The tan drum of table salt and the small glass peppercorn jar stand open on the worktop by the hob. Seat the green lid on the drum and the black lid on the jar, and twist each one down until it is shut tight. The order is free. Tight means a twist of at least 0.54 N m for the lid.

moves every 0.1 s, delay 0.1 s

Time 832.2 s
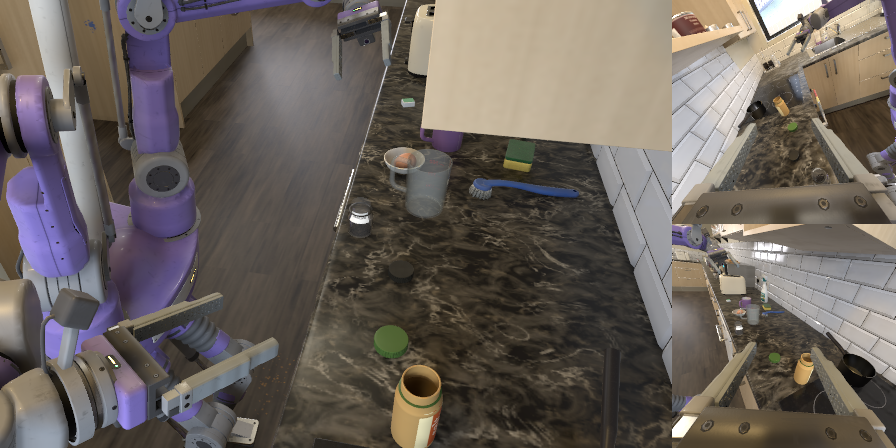C540 R476605339569527567571495429080e401576395 L511595472499533406407534514080e414574495

hold
R502504501500502501500 L500503496501499502500
R506510503501505503500 L501507490503498506500
R512520507501509506500 L503514481507496511500
R519531510502515509500 L504521471511493515500
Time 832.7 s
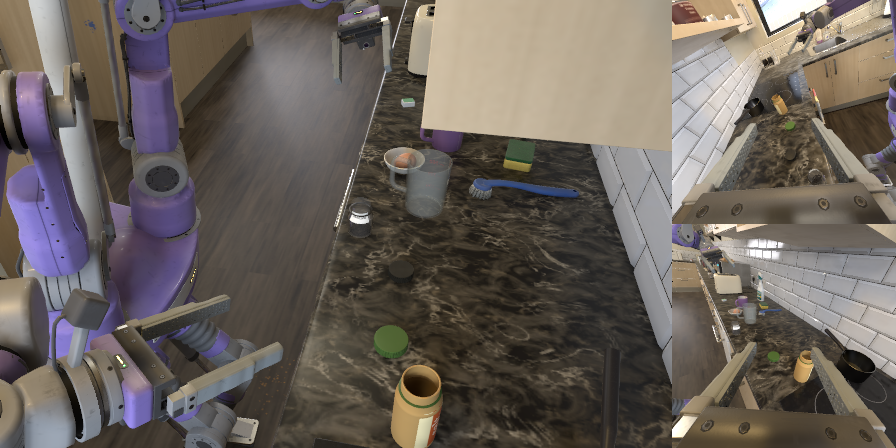C540 R478608340572528564567498426080e401576397 L511597468498537407405528513080e414574494

R524538512502519510500 L505527464513491518500
R526541512502522510500 L505529461515489518500
R526543512501523509500 L506531460517489516500
R525543512500523508500 L506531460518490513500
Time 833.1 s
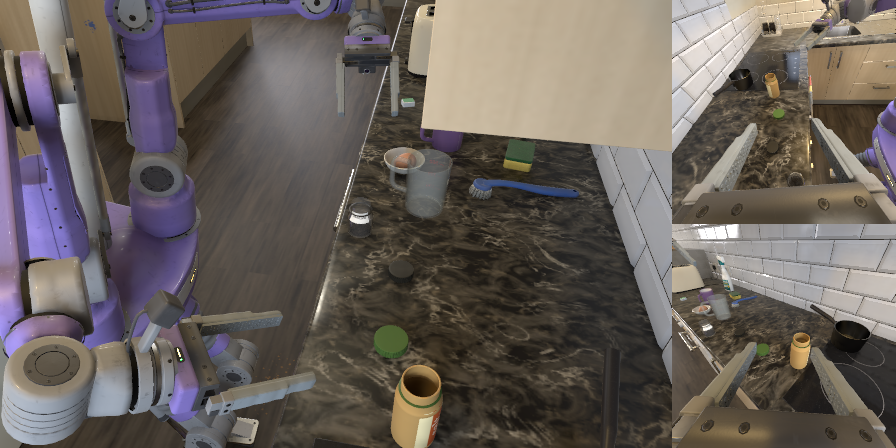C540 R489625345583538542542509410080e397574408 L513609452499555417400500502080e411574494

R526543511499522507500 L506531460518491511500
R526544510497521505500 L506530460519491508500
R526542508495519504500 L506530460519492506500
R526539505493515503500 L506530461519494504500
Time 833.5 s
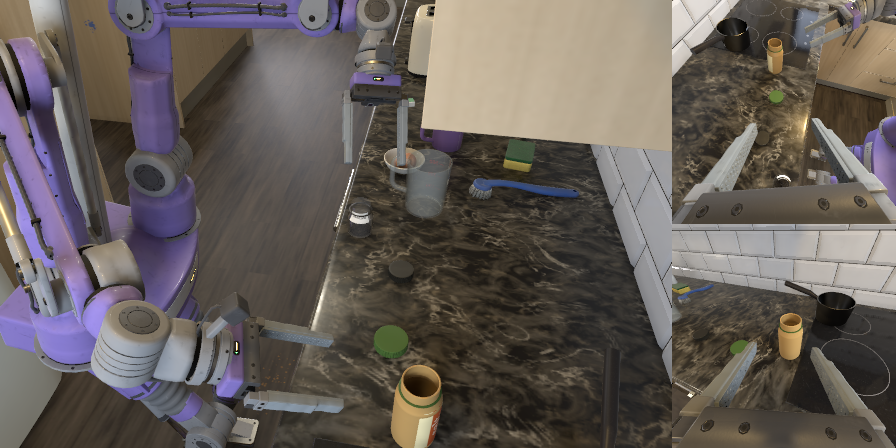C540 R499642349588545517514510401080e390574417 L516621437499574433402487488080e414574495

R523533502494509501500 L506530461520495503500
R518524500495504501500 L506530461519494502500
R512514499 L506529461518493502500
R505506500 L505528462518493503500
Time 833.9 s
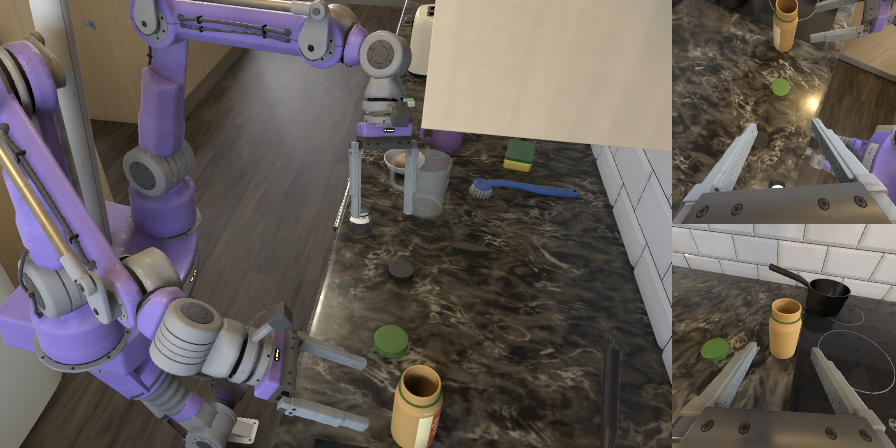C540 R509657351588548499498501400080e392574413 L518636417500592460404488474080e424577490

L505528462518491503500
L506528461517489502500
L505529463515488501500
L505531467513487501500
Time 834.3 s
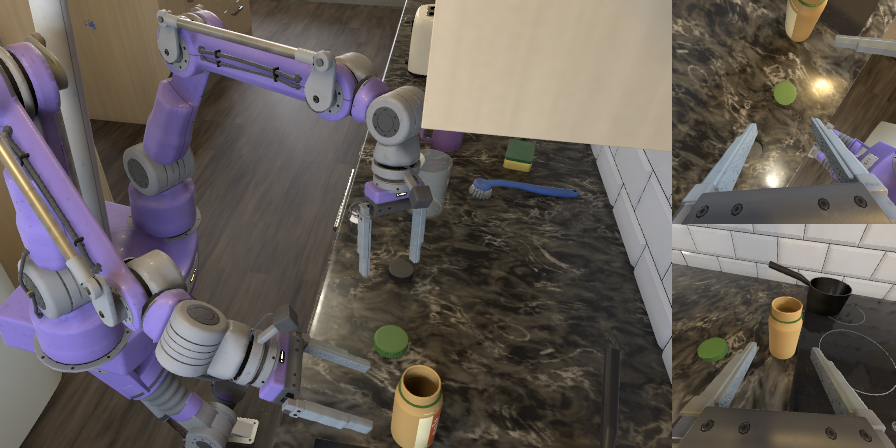C540 R510658351587549499498501400080e394574411 L521649400500599486410494458080e438584476

L504533474510488501500
L503536483506491500500
L501532491503495500500
L500523496
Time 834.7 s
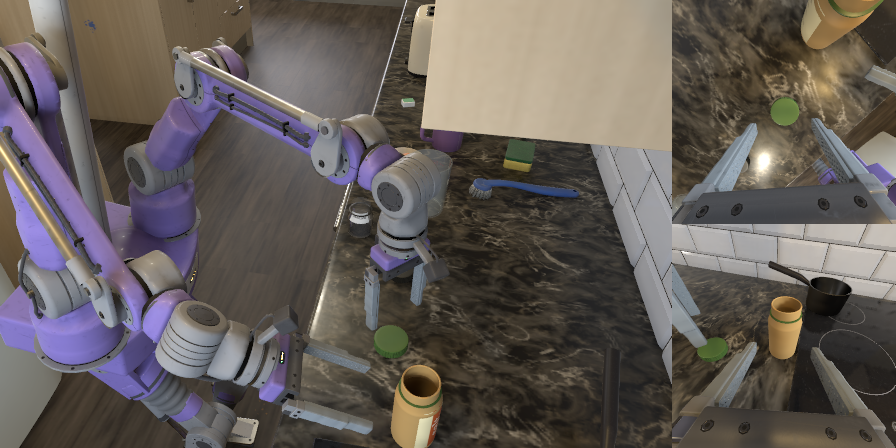C540 R510658351587549499498501400080e394574411 L522662390500600499417500445080e446594463

L500513499
L500505500500500500500
hold
hold
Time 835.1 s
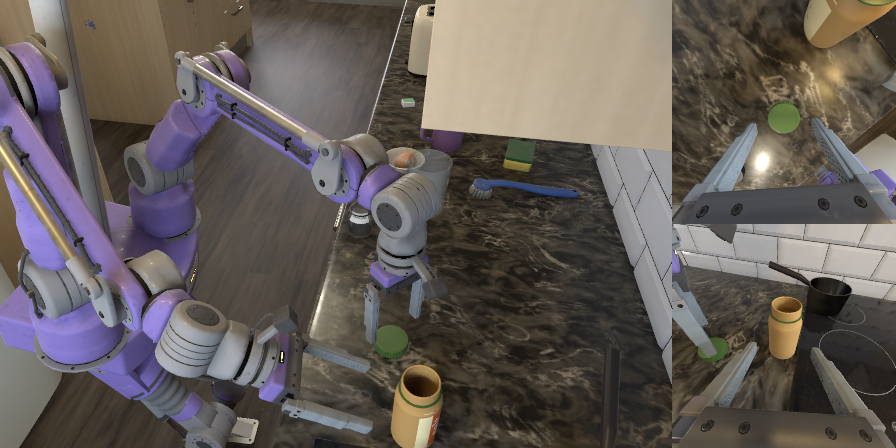C540 R510658351587549499498501400080e394574411 L522669389500600500418500443080e447596461

R504503500 L500504501
R510506500499500500500 L500511501500499500500
R518510500 L500518501
R524514500 L500521501
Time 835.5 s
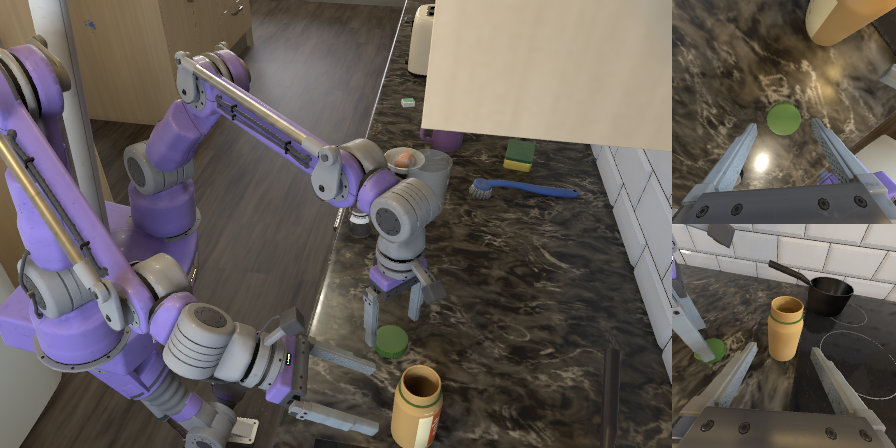C540 R512659351587549498498500400080e395574410 L522671389500600500418500443080e448596461

R529516500 L500519501
R530516500 L500514500
R527515499 L500508500
R522513499 L500503500500500500460
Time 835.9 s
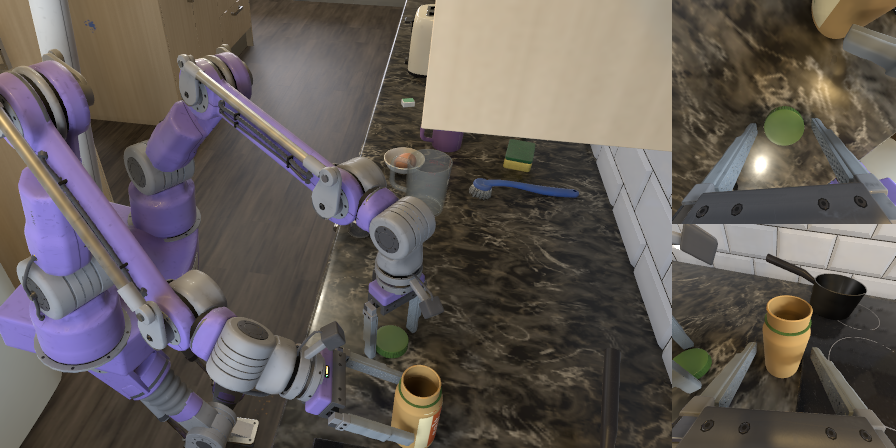C540 R525667351587549498498500400080e406576402 L522679390500600500418500442080e448597461

R515509500 L500501500500500500460
R509505500500500500460 L500501500500500500460
R504502500500500500460 L500500500500500500460
R501501500500500500460 L500500500500500500490
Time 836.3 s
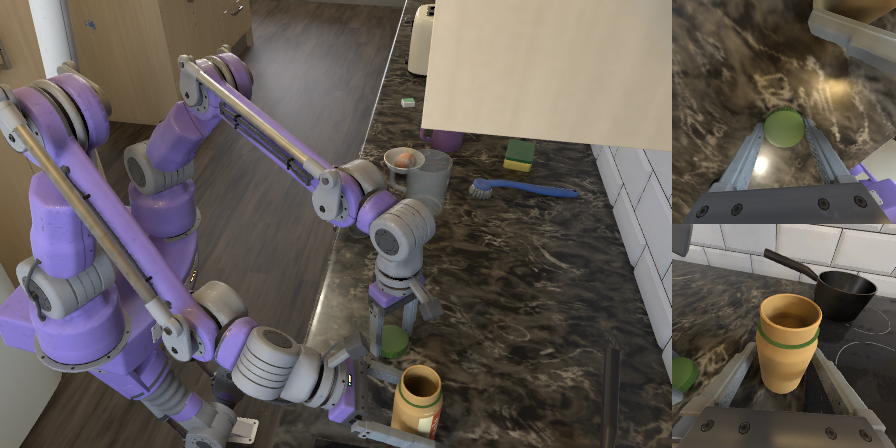C540 R532670350587548498498500400080e412579398 L522680390500600500418500442056e448597461

L500500500500500500490
R500500500500500500460 L500500500500500500490
R500500500500500500490
R500500500500500500490
R500500500500500500490
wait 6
R498496503501500500500 L500494500
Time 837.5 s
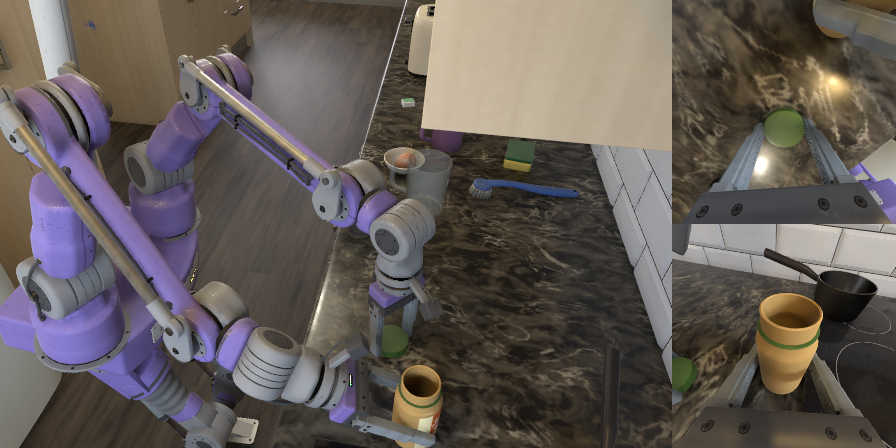C540 R532670350587549498498500400063e413579398 L522680390500600500418500442056e449597461

R495492508501499500500 L500487501
R490489516501498500500 L499478503
R485489522501497500500 L500470505
R481492528500496500500 L500465508500499500500
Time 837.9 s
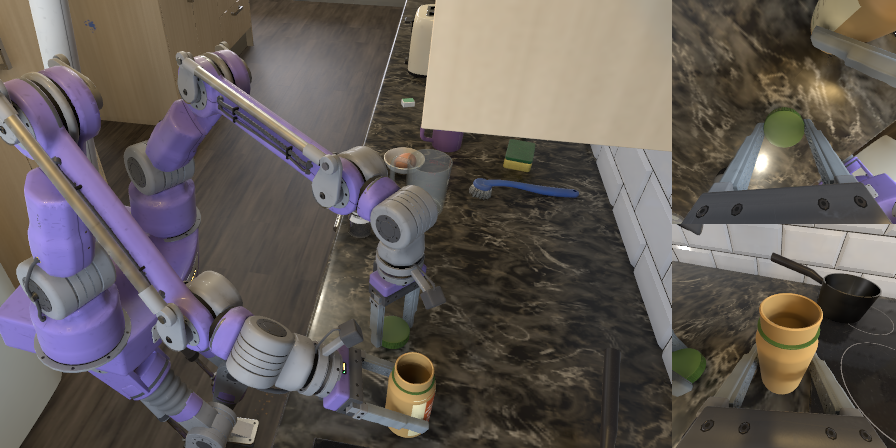C540 R529667355587549501500501400063e409578400 L522673390500600500418500442056e448596461

R480496531500495500500 L500464511
R479499532500495500500 L501463513500499500500
R478500533500494500500 L501464513500498500500
R478501533500494499500 L499466511
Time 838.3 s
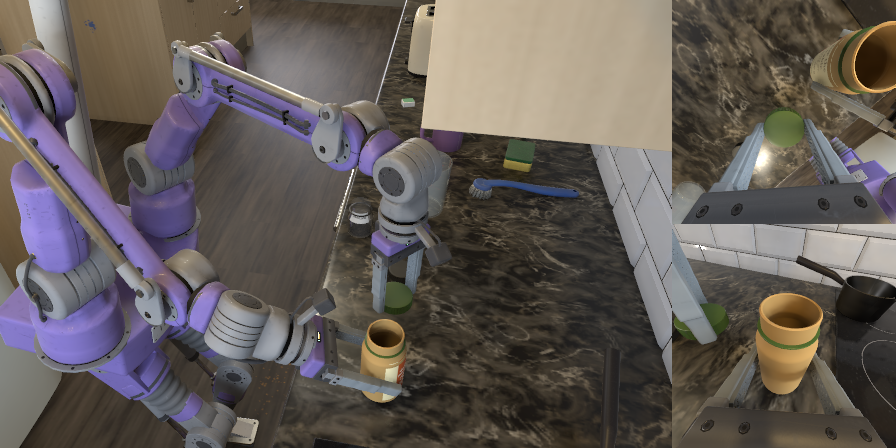C540 R520666369587549507507501400063e399575407 L523656395500600500419500441056e446593465

R480503530499495499500 L497469507
R485507523499496500500 L491477498500502500500
R489509516500497500500 L485486488500504500500
R494508508 L479494479501506500500
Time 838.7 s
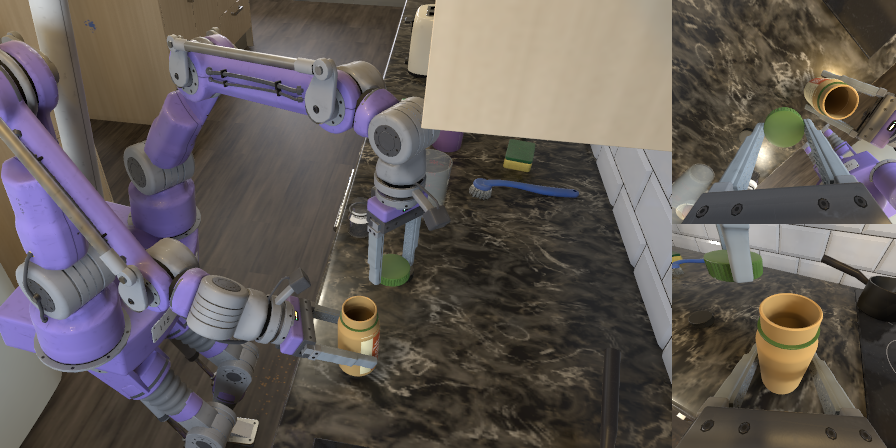C540 R512668381587548512514500401063e392574411 L520644396500600500419500442056e444591466

R498505503 L476499473500507500500
L476503473500507500500
R500500500 L479505477500506500500
L485506484500505500500
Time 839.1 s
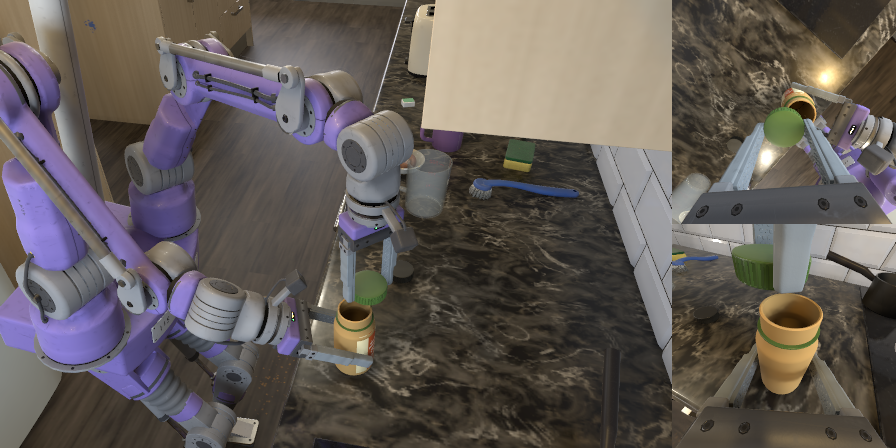C540 R511670382587548513515500401063e393574410 L510644385500600501413501451056e441591463

L491506490
L496504495499501501500
hold
L500500500500500500500
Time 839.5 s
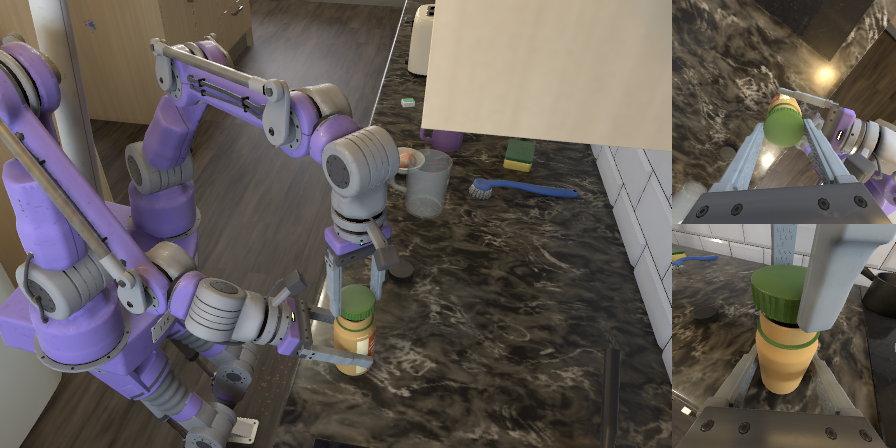C540 R511670382587548513515500401063e393574410 L506646381500600500411500454056e440591461

hold
L499501500
L499503500
L499504500
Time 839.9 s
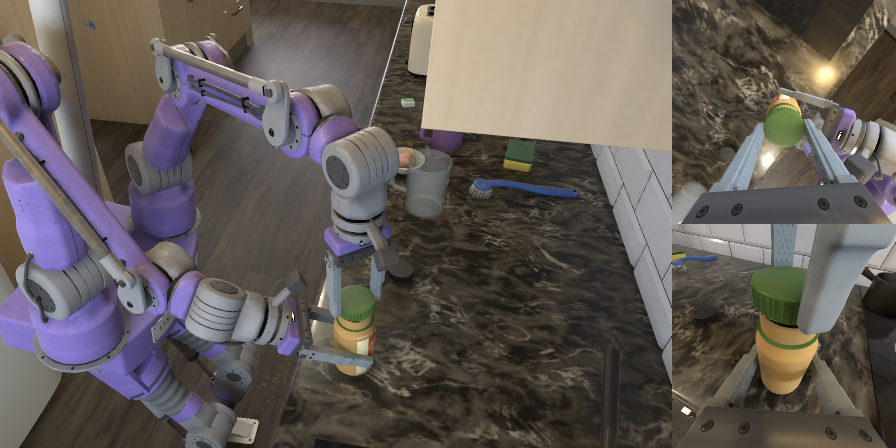C540 R511670382587548513515500401063e393574410 L506647381500600500411500454056e440591461

L500505500500502500500
L500505500500505500500
L500503500500512500500
L500502500500518500500
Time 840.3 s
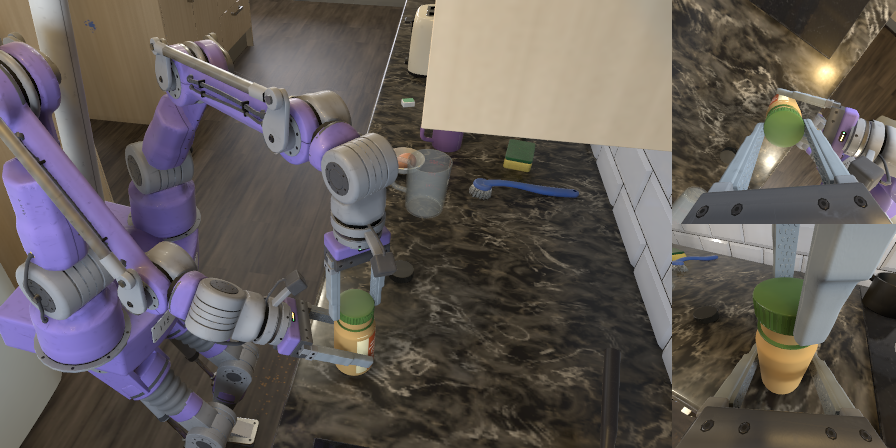C540 R511670382587548513515500401063e393574410 L506649381500600500409500459056e440591461

L500502500500520500500
L499502500500519500500
L499501500500512500500
hold
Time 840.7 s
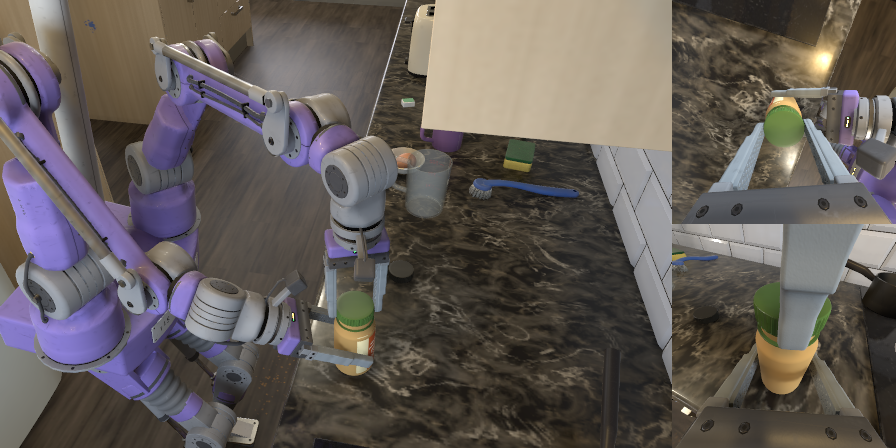C540 R511670382587548513515500401063e393574410 L506650381500600500401500486056e440591461

L500500500500501500500
hold
hold
L500502500
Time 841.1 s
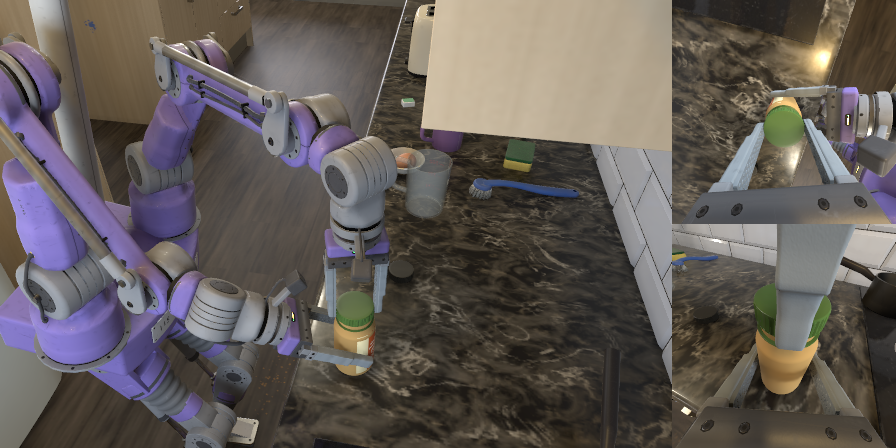C540 R511670382587548513515500401063e393574410 L506650381500600500401500488056e440591461

L500504500500503500500
L500504500500522500500
L499502500500541500500
L499501500500550500500
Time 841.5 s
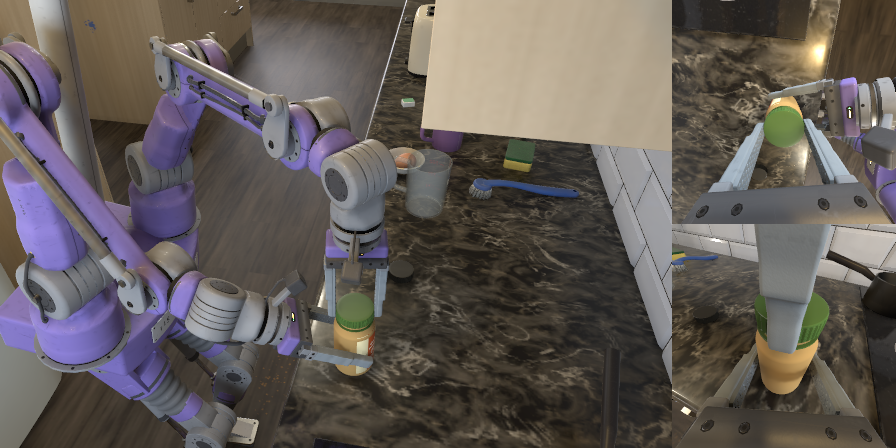C540 R511670382587548513515500401063e393574410 L506651381500600500401500511056e440591461

L499501500500552501500
L499501500500552501500
L499501500500552500500
L499501500500552500500
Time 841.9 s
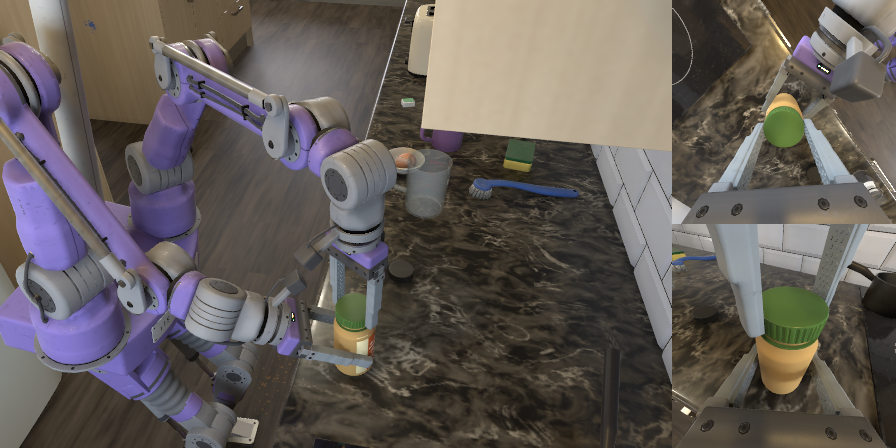C540 R511670382587548513515500401063e393574410 L506651381500600500437500578056e440591462

L499501500500551501500
L499501501500551501500
L499501501500552500500
L499501501500552500500
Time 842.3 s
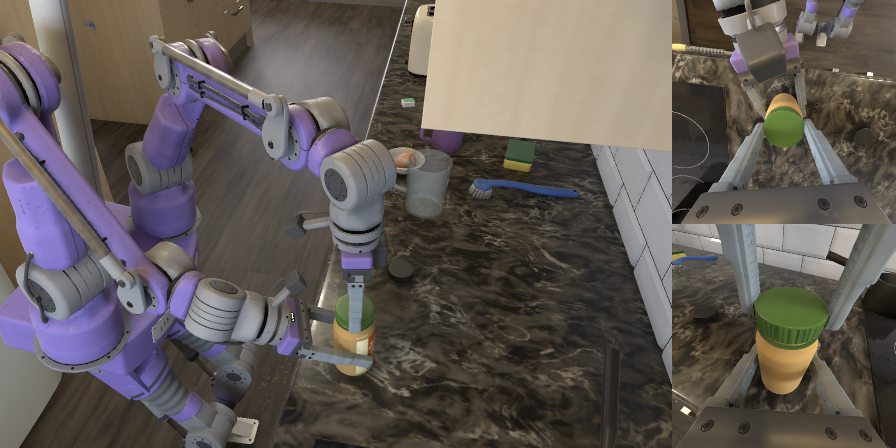C540 R511670382587548513515500401063e393574410 L506651382500600500510500600056e440591462

L499501501500552501500
L500501500500552501500
L500501500500552501500
L500501501500551501500
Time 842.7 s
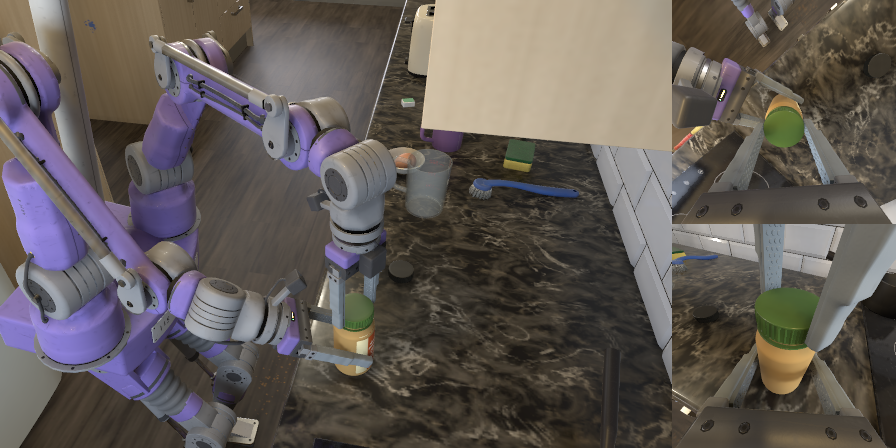C540 R511670382587548513515500401063e393574410 L506651382500600500578500563056e440591462

L499501501500551500500
L499501501500552500500
L500501500500552501500
L500501500500552501500
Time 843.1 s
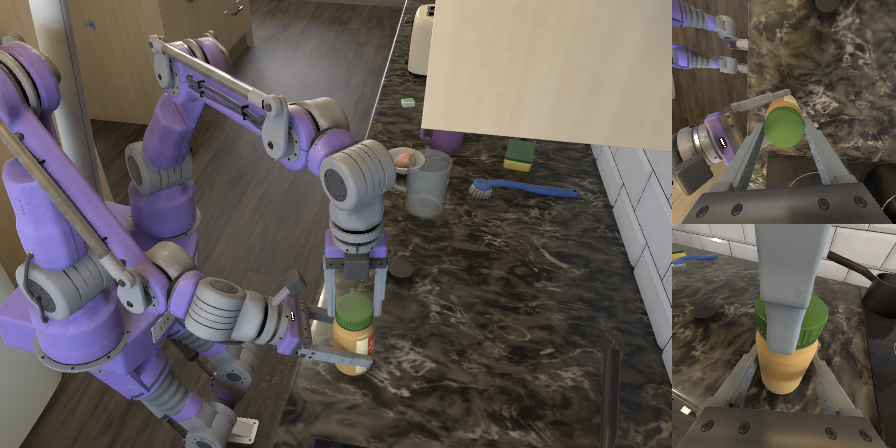C540 R511670382587548513515500401063e393574410 L506651382501600500600499500056e439591462

L500501500500552501500
L500501500500552501500
L500501500500551501500
L500501500500551500500
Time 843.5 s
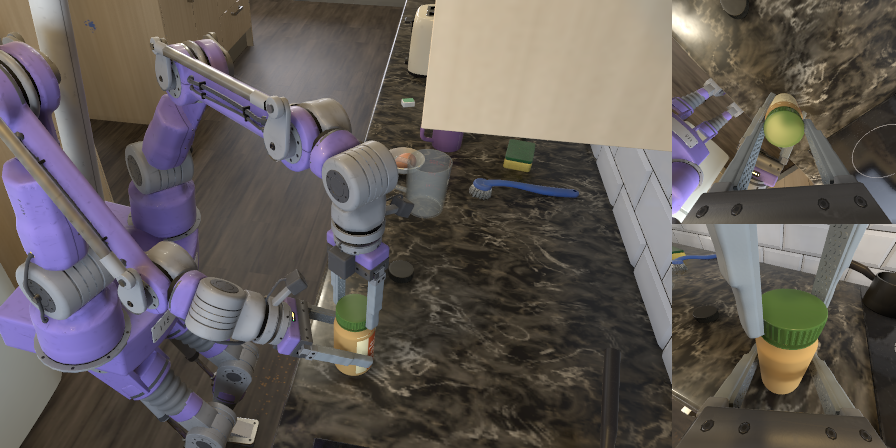C540 R511670382586549513515500401063e393574410 L506651382500600500563500422056e440591461

L500501500500550500500
L499501501500542501500
L500501501500532501500
R500499500500497500490 L499501500500519501500
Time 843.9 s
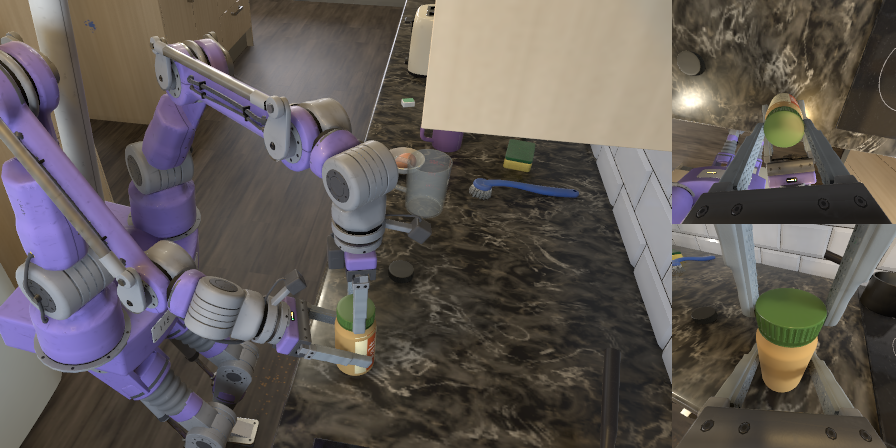C540 R511670382587548511513500401062e393574410 L506651382500600500504500400056e440591462

R500499501500497501490 L499501500
R500499501500497500490
hold
hold
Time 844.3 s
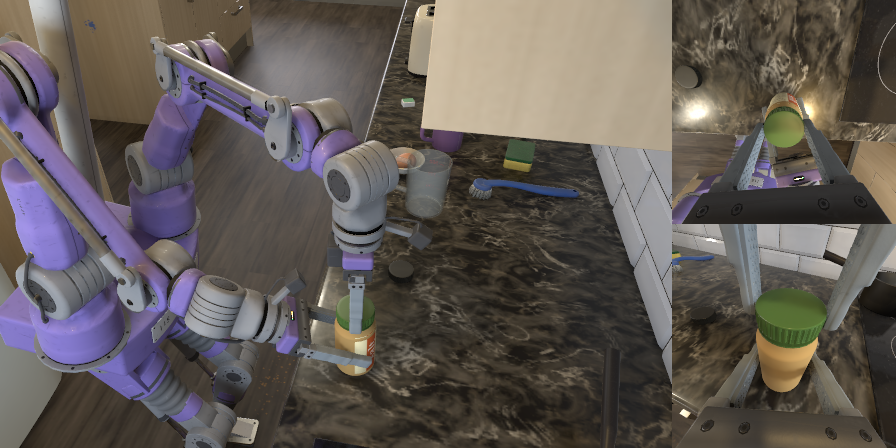C540 R511670382587548511512500401062e392574411 L506651381500600500495500400056e440591461

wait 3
L499501500500509500500
L499501500500514500500
L499501500501511500500
R501500501
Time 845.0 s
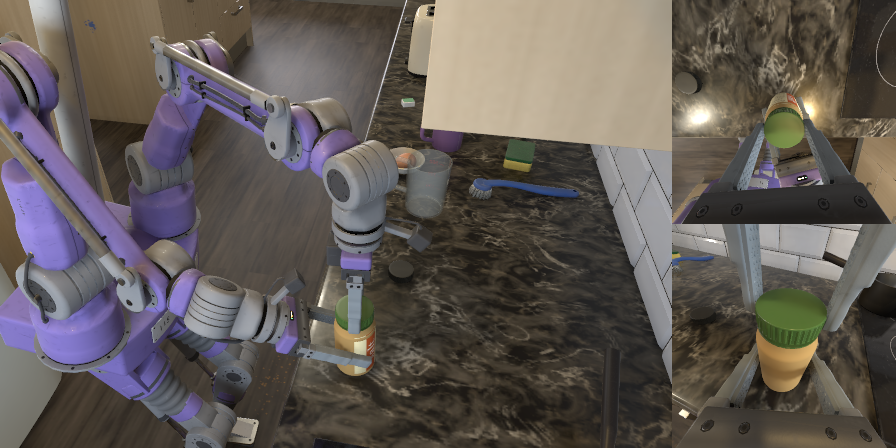C540 R511670382587548510512499401062e392574410 L506651381500600500487500401056e440591462

L499501501
hold
L499501501500504500515
hold
R501500501501496501500
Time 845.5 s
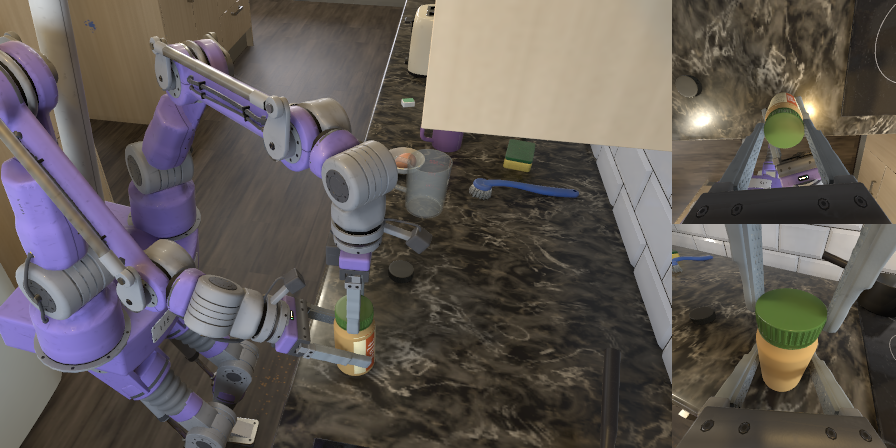C540 R511670382587548510512499401062e392574411 L506651381500600500486500401056e440591462

R501500501
hold
L500497500
L500493501
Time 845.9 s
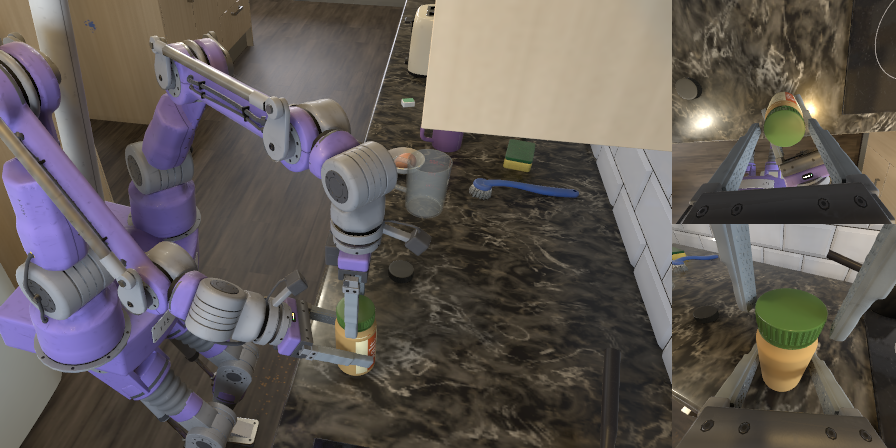C540 R511670382586549513515500401062e393574410 L506652381500600500482500402071e440591462

L500487503500499500500
L501482505500494500500
L503483511500484500500
R500499500 L504486516500473500509
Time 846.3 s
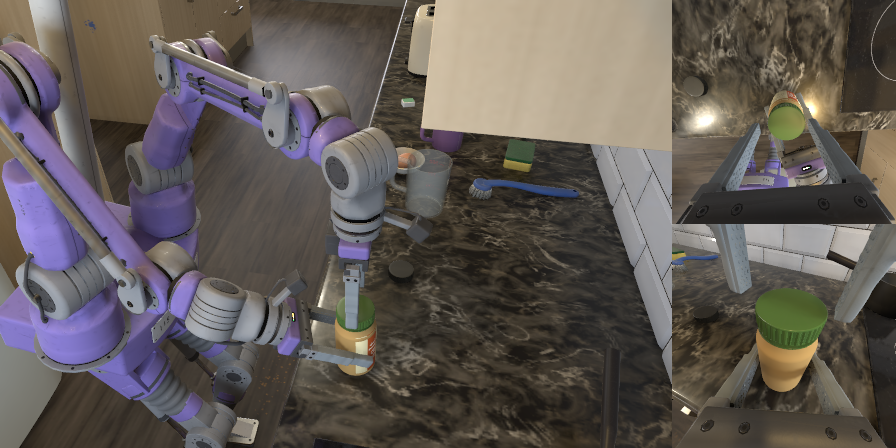C540 R511670382586549513515500401062e393574410 L506646383500600500486500401071e440591462

R502495497500501500500 L504490519500461500500
R505491491500502500500 L503494520500453500500
R510490484500503500500 L503497519500450500500
R515490477500504500500 L503497518500449500500
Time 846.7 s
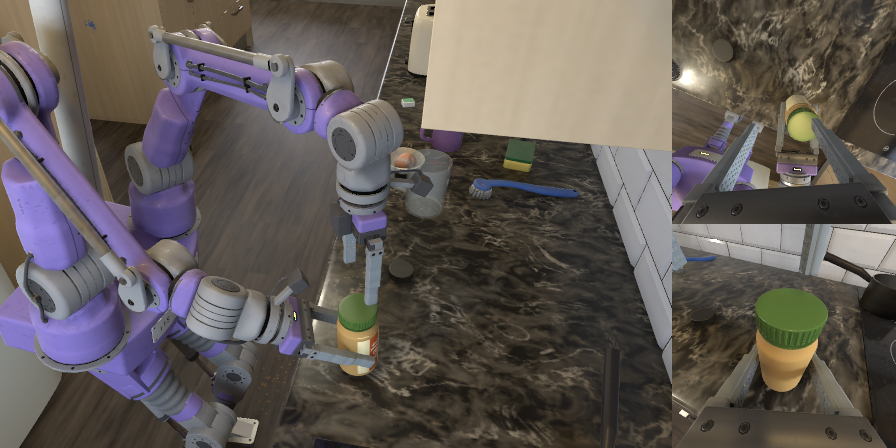C540 R512668380586549512514500401062e392574411 L508642391500600500540500408080e438588467

R519494471500505500500 L504497519500448500500
R521497468500505500500 L504497519500448500500
R522499467500505499500 L504497518500449501500
R521500467500505499500 L503497518500449501500
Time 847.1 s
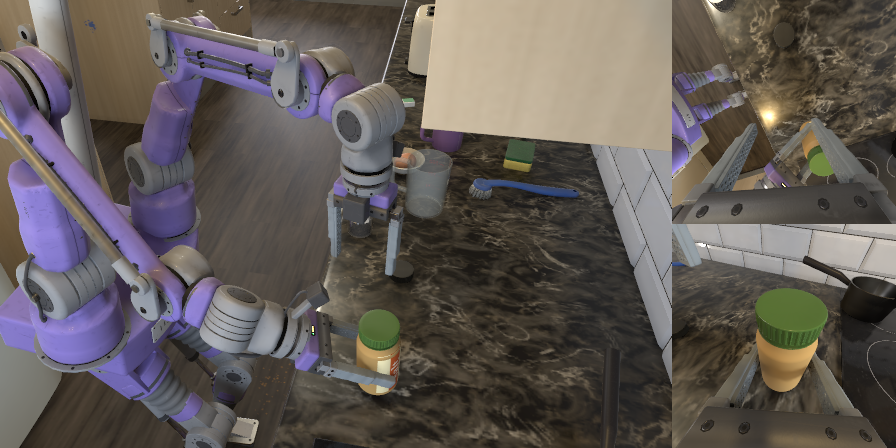C540 R520666368587549507507500400062e399575407 L510640399500600500593500464080e436585472

R520502469500505500500 L503497518501449500500
R518504471500505500500 L503497518501450500500
R514507477500504500500 L503497516500455500500
R509508485 L503498513500462500500
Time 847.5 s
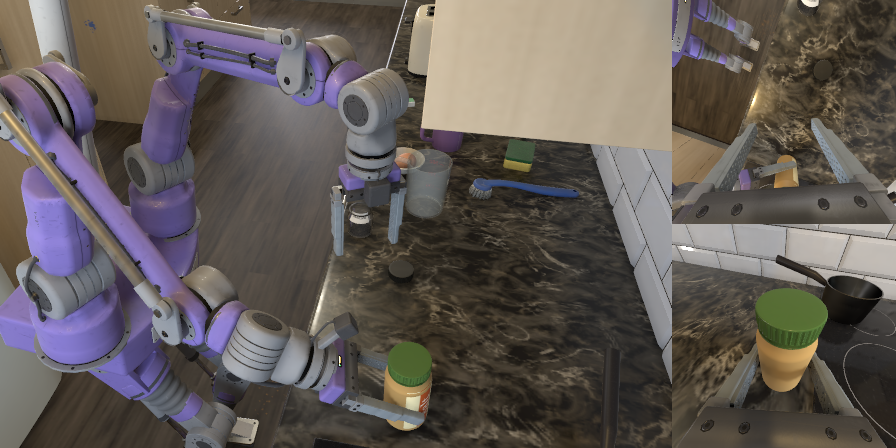C540 R529667355587548500500501400062e408577401 L511639407500600500592500539080e434583476

R505506493499501500500 L502499509500475500500
R501504498 L500499505500487500500
R499502501 L500499502500494500500
hold
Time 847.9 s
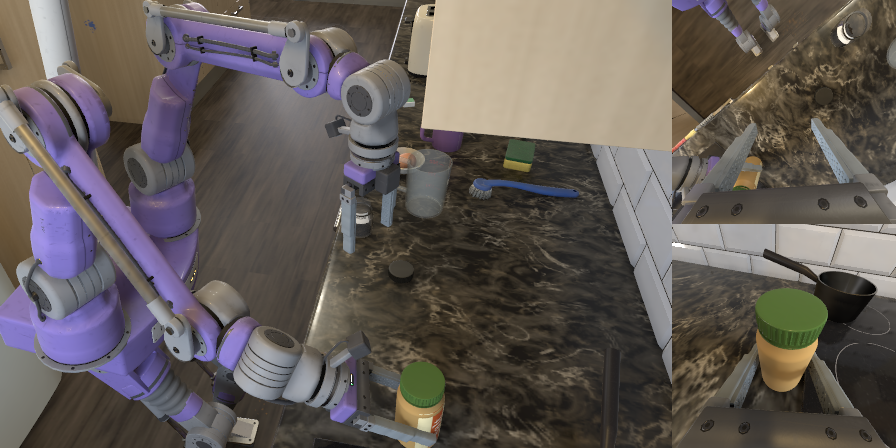C540 R532670350587549498498500400062e412579398 L512638411500600500569500572080e433582478

L500500500
hold
R500500500501500500519 L500501501500499500500
L502502502500493500500
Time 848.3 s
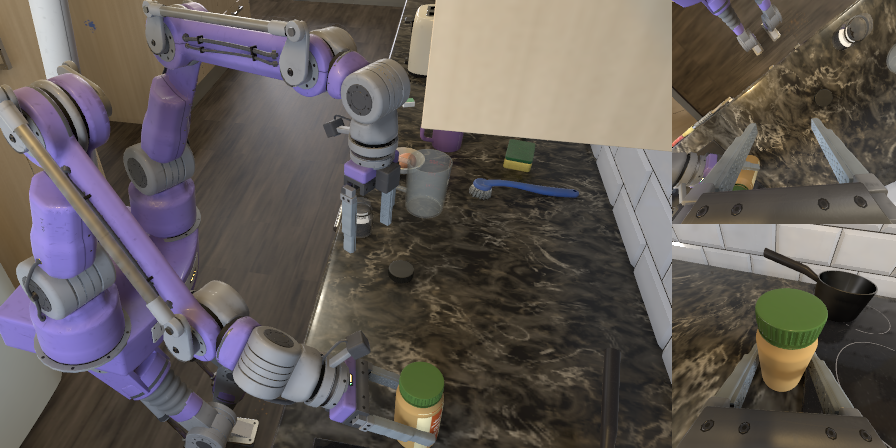C540 R532670350587549498498500400062e412579398 L512638411500600500567500574080e433582478

L504504504500485500500
L507507507500472500500
R499499500 L510509510500460500500
R492496501 L512511512500454500500
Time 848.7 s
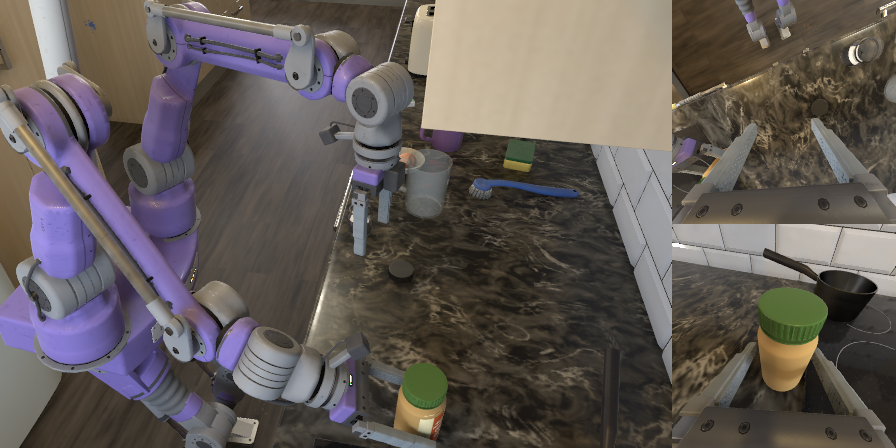C540 R532670350587549498498501400080e413579398 L514641413500600500540500592080e433582478

R485491501 L512512513500451500500
R475485500 L512511513500449500500
R468479500 L512512513500448500500
R465475501 L512512513500449500500
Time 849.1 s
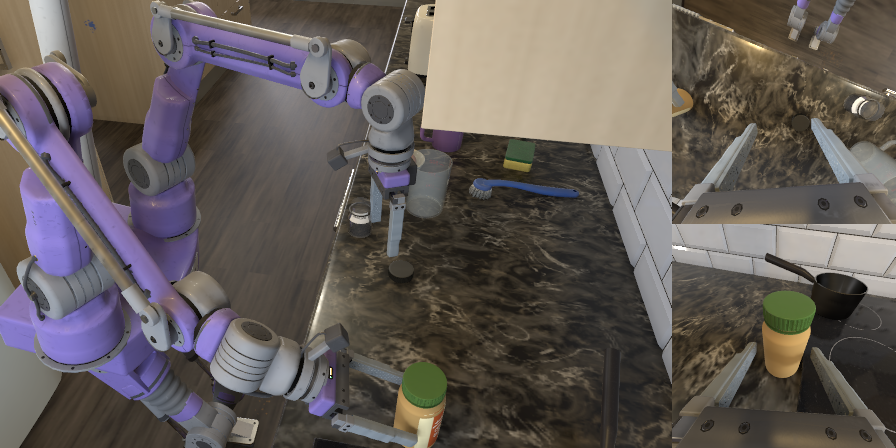C540 R523665351587549498498501400080e406577401 L520646419500600500466500594080e435582479

R466474503 L513512514500449500500
R470478510500498500500 L513512513500449500500
R475484520500495500500 L513512513500449500500
R483491534501491500500 L512512512500449500500
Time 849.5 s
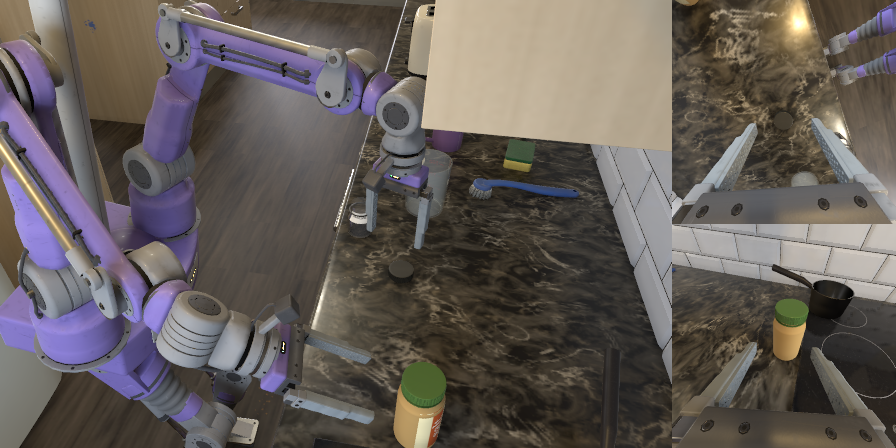C540 R509655354587549500500500400080e392574413 L525651425500600500410500543080e437583480

R489497545501488501500 L512513512501449500500
R493501552501486501500 L510515510501449500500
R494503555502485501500 L507518508500450500500
R493502556502485500500 L504522504500454499500
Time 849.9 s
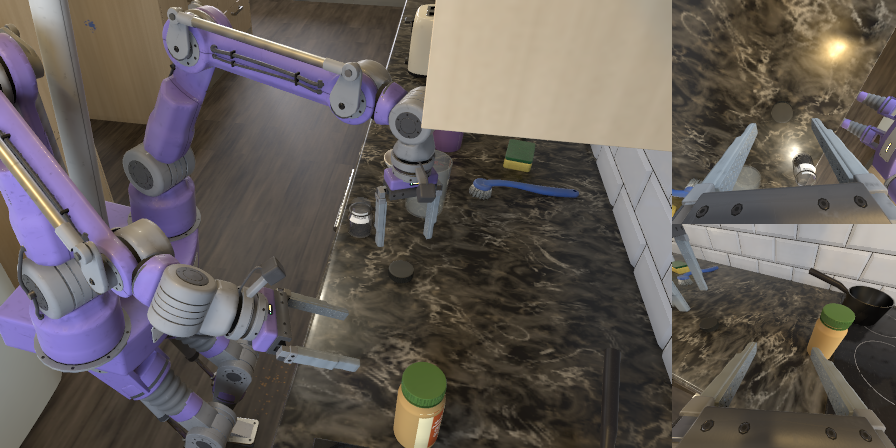C540 R504654374585550517518502402080e382574420 L530658430500600500405500467080e440584480

R493502556502485500500 L501524501500461499500
R493502556502484500500 L500521500500473500500
R493502555502483499500 L500516500500485500500
R493502555502483499500 L500508500500494500500
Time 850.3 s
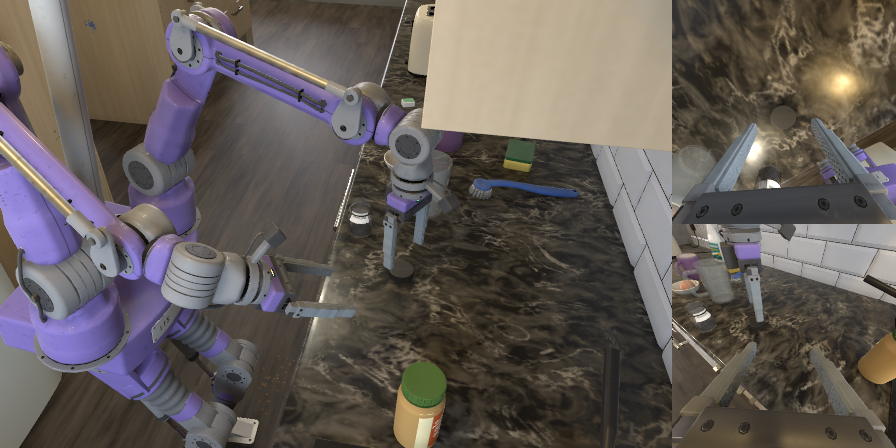C540 R501655399579549537541504409080e375575421 L531667430500600500433500425080e441585480

R493502556501484499500 L500502500500498500500
R493502556501484498500
R493502555502484497500
R495504552502485497500
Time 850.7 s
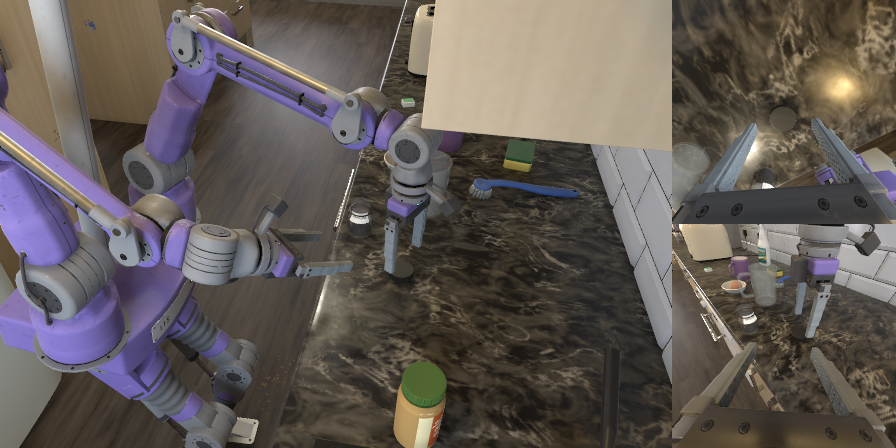C540 R498656424568547556562504421080e372575417 L531669430500600500436500423080e441585480

R497507550501486497500
R502514543500489497500
R508519533500492497500
R510519522500495498500
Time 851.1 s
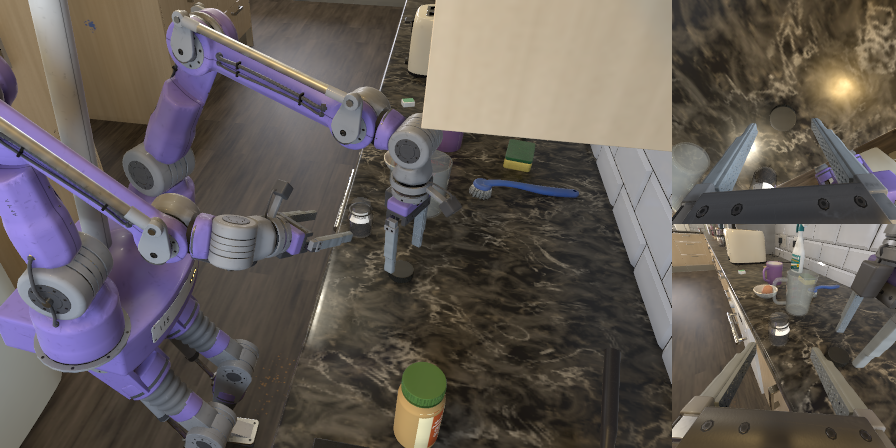C540 R498660444559543568575502434080e379574410 L531669430500600500436500423080e441585480

R508515512500497499500
R504508505
R501502501499500500500
hold
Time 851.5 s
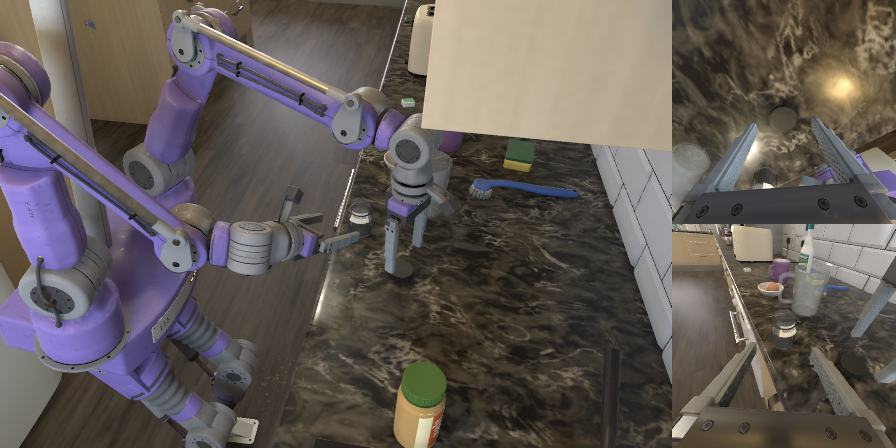C540 R501665449557542571578501437080e391574408 L531669430500600500436500423080e441585480

hold
R503502504 L500506501
R507504509 L500511502
R512508515 L500517502
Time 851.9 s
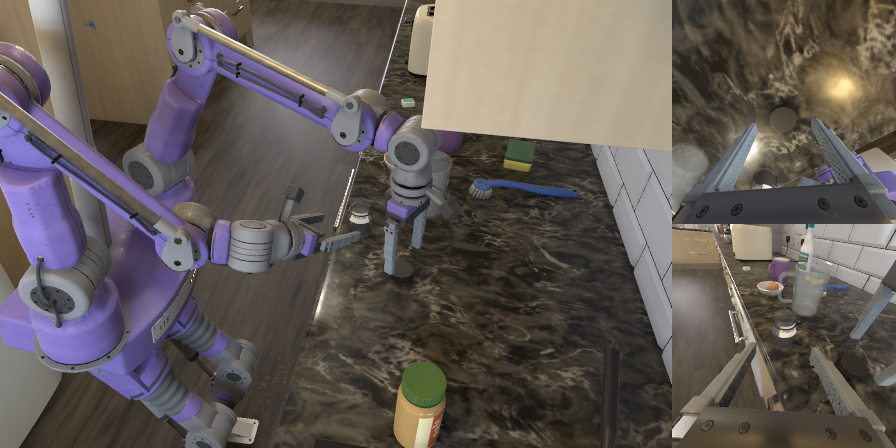C540 R502666450557543570577500437080e391574408 L531670431500600500436500423080e441585480

R516511520 L500522502
R519513524 L500519501500499500500
R520515525 L500513500
R518514523 L500507500
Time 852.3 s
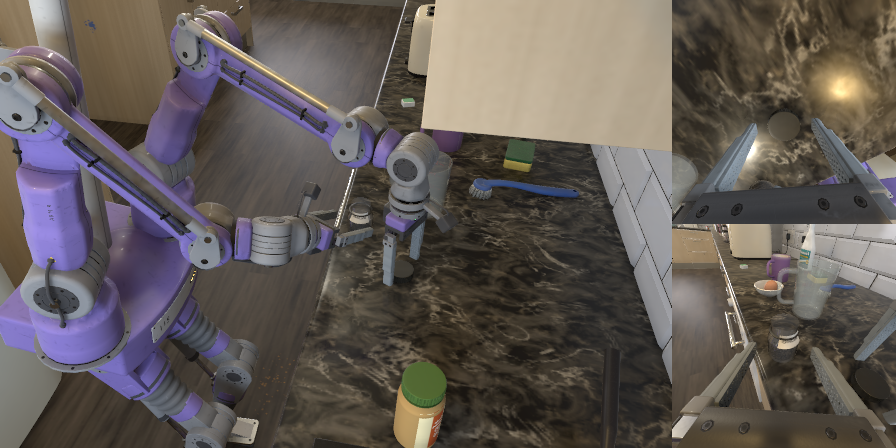C540 R509671460557543570577500437080e402575408 L531678431500600500437500423080e443586479

R515511519 L500503500500500500460
R510507512 L500501500500500500460
R505504507500500500460 L500501500500500500460
R502502503500500500460 L500500500500500500460
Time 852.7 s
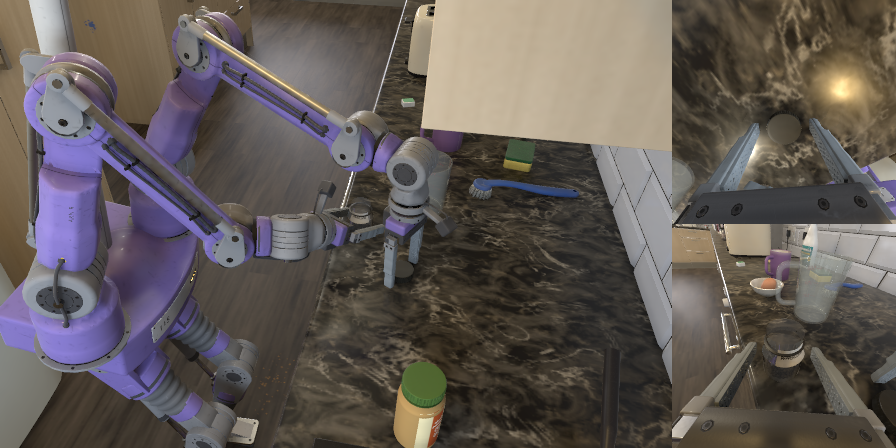C540 R515675467557543570577500437080e413578410 L531680431500600500437500423066e443586479

R501501502500500500460 L500500500500500500460
R501500501500500500460 L500500500500500500460
R501500500500500500460 L500500500500500500490
R500500499500500500490 L500500500500500500490
